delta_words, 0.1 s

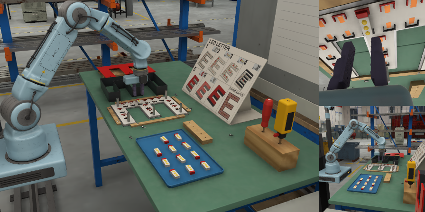R -80 559 1344, 0 100 1, 92 0 39, 25. Base. Camera 622, 0 42 91, 100 -1 0

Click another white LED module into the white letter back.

R right 15 up 29 near 27 tipaway 0 B500500500
